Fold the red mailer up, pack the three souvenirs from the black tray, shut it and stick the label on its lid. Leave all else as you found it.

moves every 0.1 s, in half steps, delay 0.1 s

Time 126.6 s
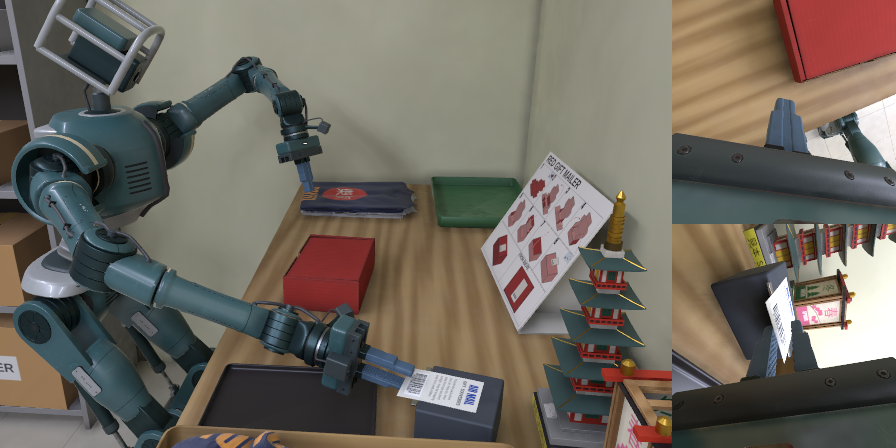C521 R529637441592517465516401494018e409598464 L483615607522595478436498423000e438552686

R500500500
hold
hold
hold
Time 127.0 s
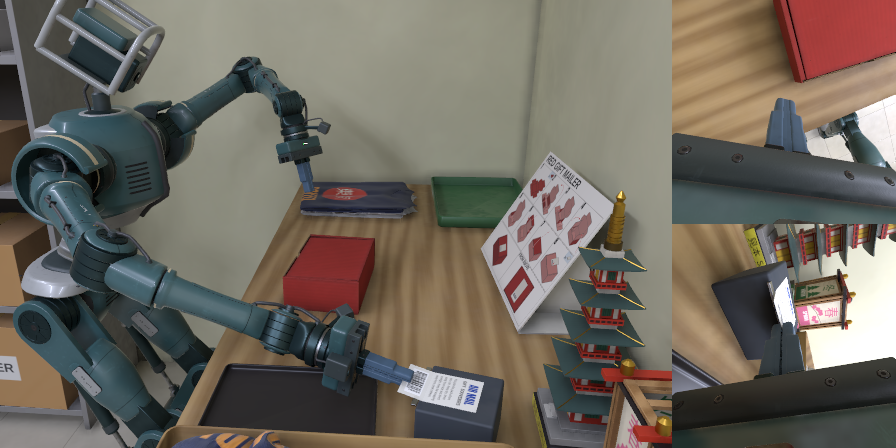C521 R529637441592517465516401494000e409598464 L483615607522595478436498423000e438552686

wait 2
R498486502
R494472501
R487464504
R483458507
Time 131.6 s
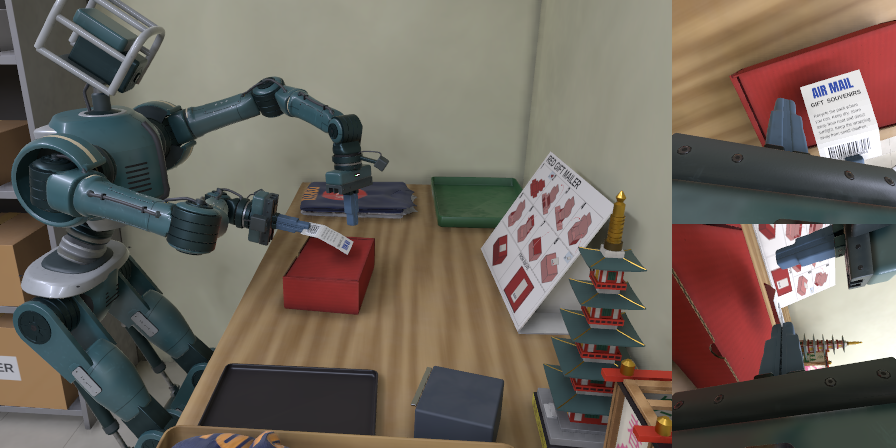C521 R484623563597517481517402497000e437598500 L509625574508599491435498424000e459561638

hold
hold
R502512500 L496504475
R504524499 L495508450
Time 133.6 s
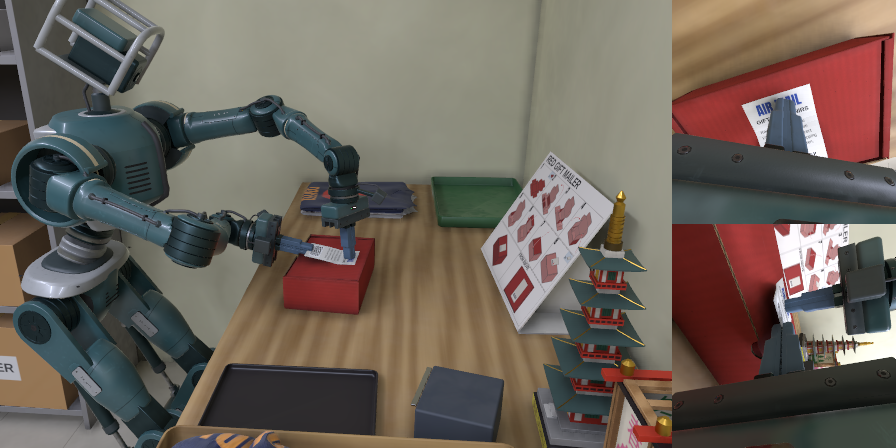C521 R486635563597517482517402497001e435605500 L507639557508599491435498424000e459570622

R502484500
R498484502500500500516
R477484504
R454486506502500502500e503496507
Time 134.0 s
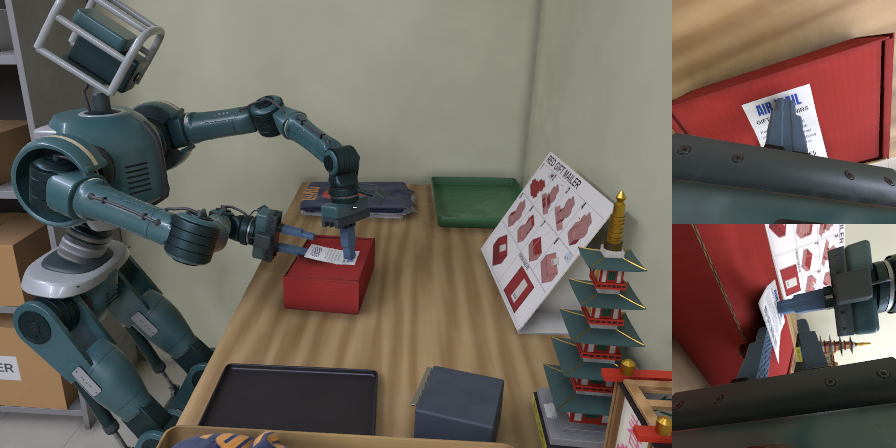C521 R486632563597517482517401497030e436603500 L507639557508599491435498424000e459570622

R453488490504502511500
R463486465511502520503 L500510500
R479484435518502534500 L494496501
R490484417523504543500 L483484503
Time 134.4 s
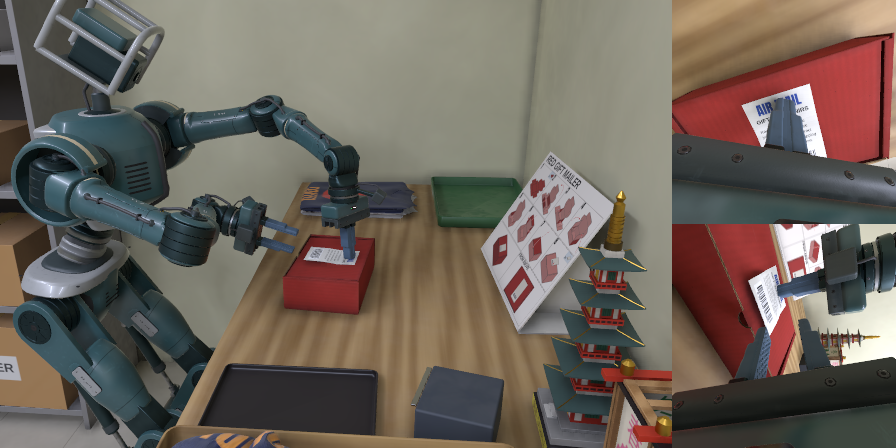C521 R476629559594529483527404491033e434602496 L507639557508599491435498424000e459570622

R490480407526504547500 L462484508
R488478408526502547505e421456393 L447496511e498464534
R488478408526502549500 L462514508
R488478408526504549500 L486526502
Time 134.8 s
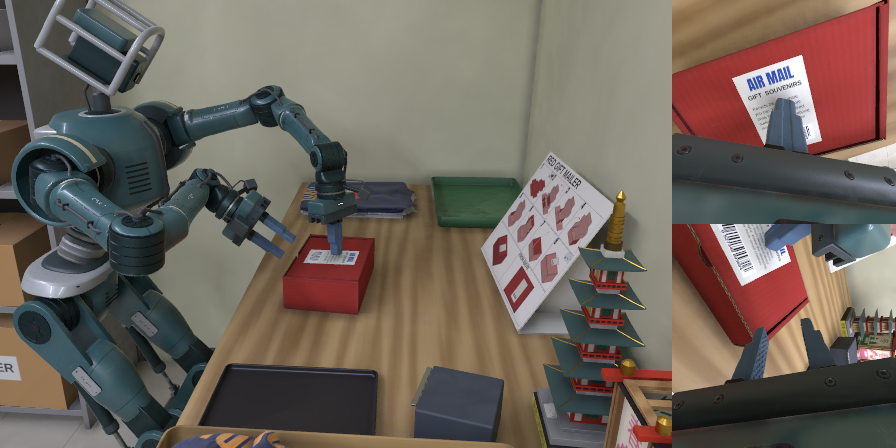C521 R474624539578562490558422474038e420595473 L499637559508599491435498424000e459565627

R486478408526504549500 L498522500
R486480416525502545500 L498508500
R491488448517500529500 L494496501
R497498483506500511503 L485482503
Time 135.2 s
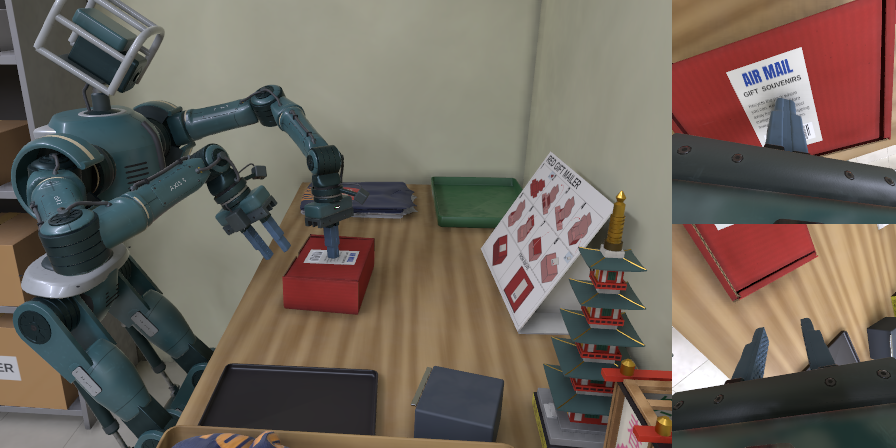C521 R471620520553585502578451461038e402588459 L498639559508599491435499424000e459565628

L464482508
L445498511
L458518507e498486514
L487526502
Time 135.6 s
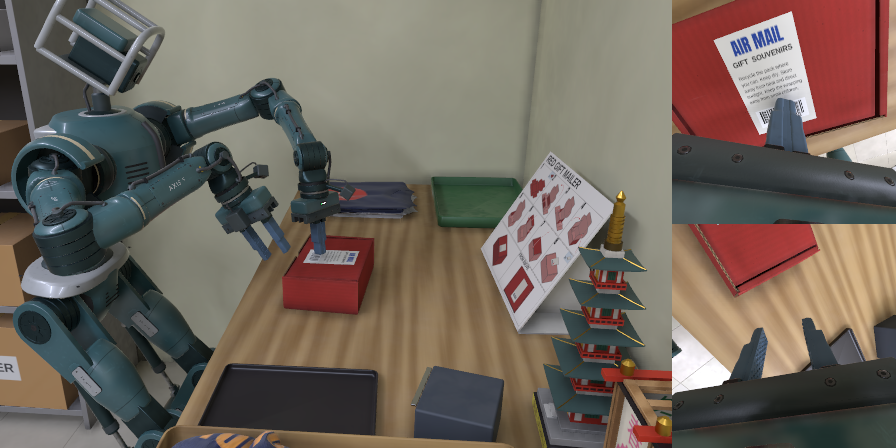C521 R471619520551586503579454461041e401588458 L489638561508599491435498424000e458561632

L498520498
hold
L500512500
hold
R500500500
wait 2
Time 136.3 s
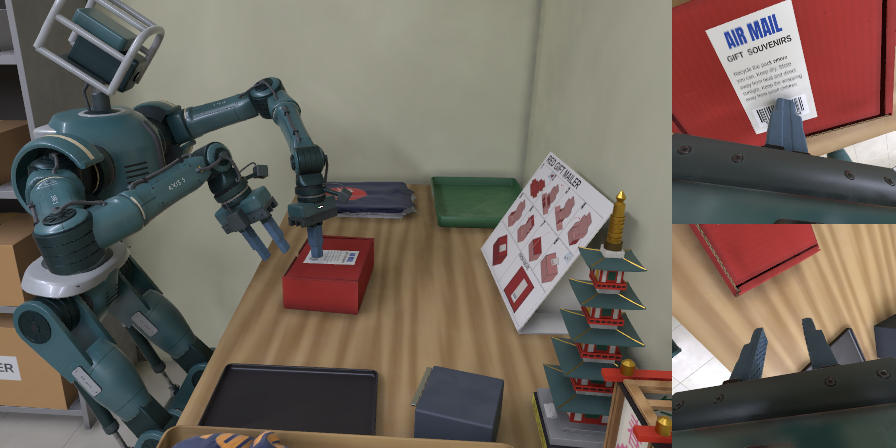C521 R471620520551586502579453461041e401588458 L489639561508599491435498424000e458561632

hold
hold
R502500500
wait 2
R502500498
hold
L499490504
L498450510
L499424530496500497510
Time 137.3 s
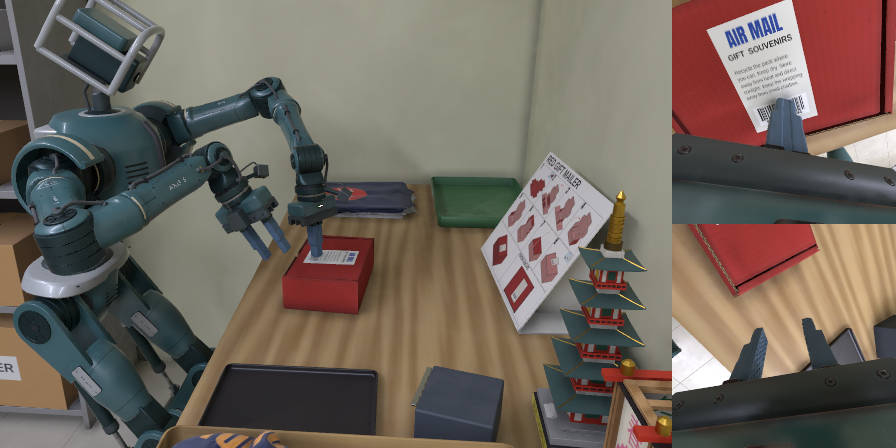C521 R471620520551586502579454461041e401588458 L489638562507599492435498424000e458561632

L497436564495500495500e483454576
R500500502 L499458589493498495520e479462598
L501466600493498495500e474476611
L500468602491500494515e468486612
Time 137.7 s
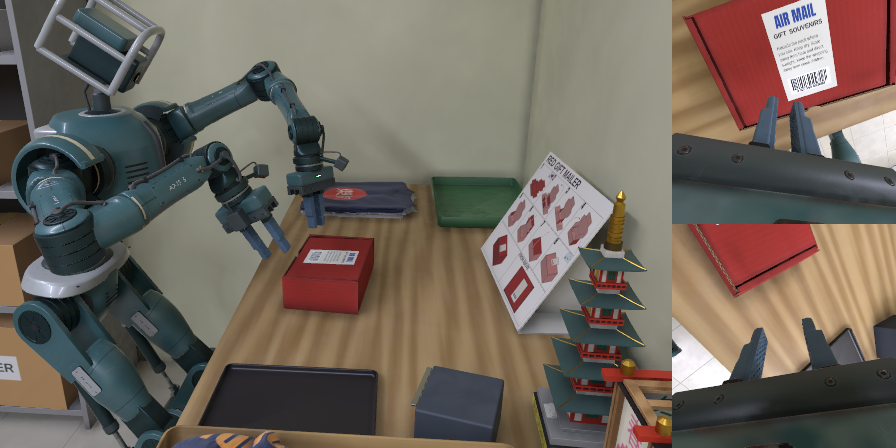C521 R471619520551586503579453461041e401588458 L488625576511599487436497424020e455552647

L500466604491500494500
L500468606493498495511
L500470604495498493500
L500476581495500495500e456506576
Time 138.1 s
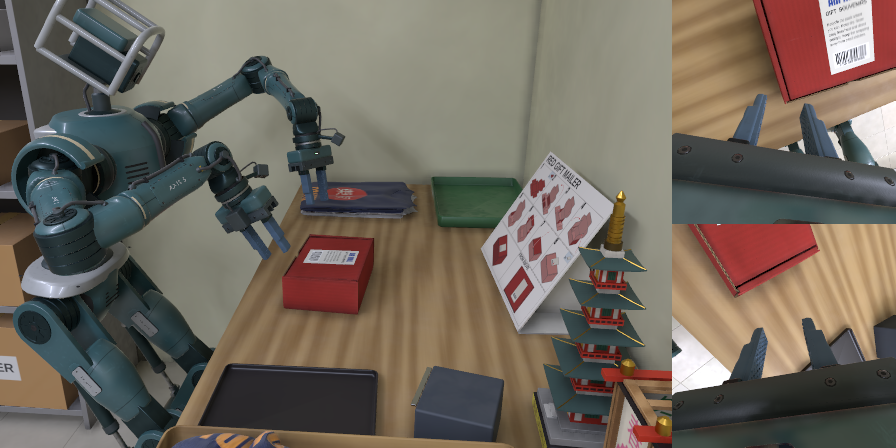C521 R471619520551586503579454461041e401588458 L488618598516597481436495423040e447551672

L498488536e478500535
L499498506
hold
hold
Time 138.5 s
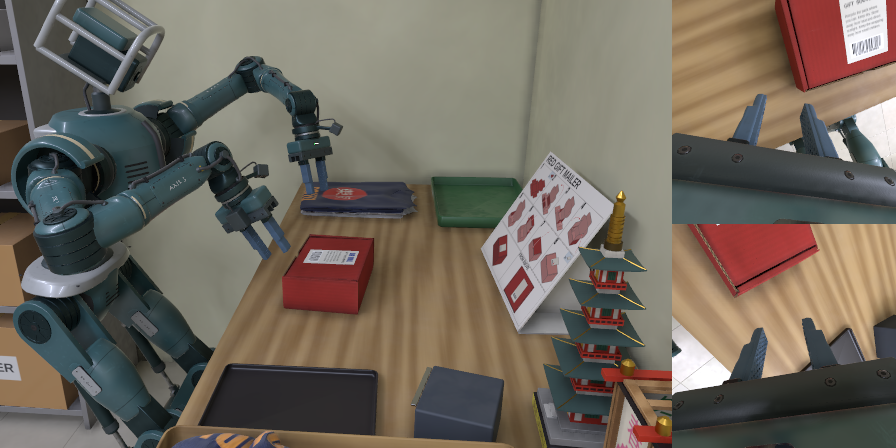C521 R471619520551586502579453461041e401587458 L488615606517596479436495424040e441552682

hold
hold
hold
hold
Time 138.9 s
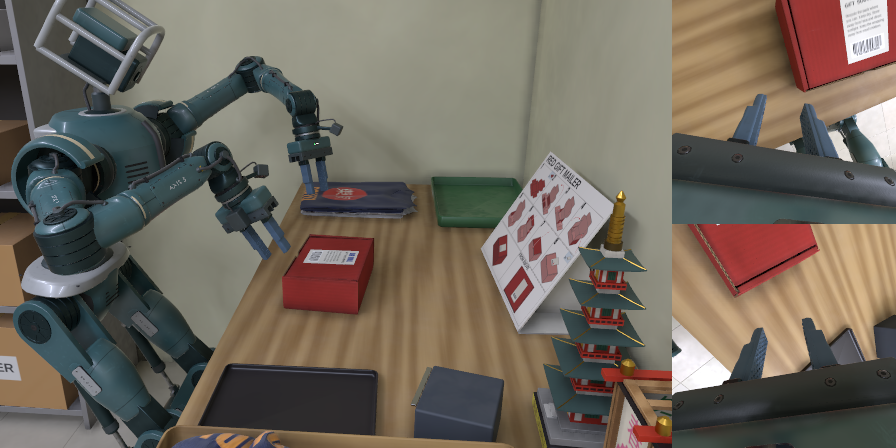C521 R471619520551586502579453461041e401587458 L488616606517596479436495424040e441552682

hold
hold
hold
hold
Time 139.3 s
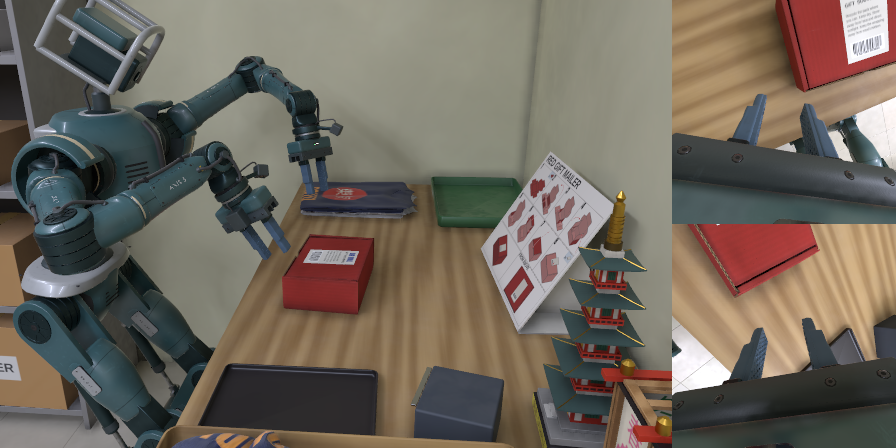C521 R471619520551586502579453461041e401587458 L488616606517596479436495424040e441552682

done
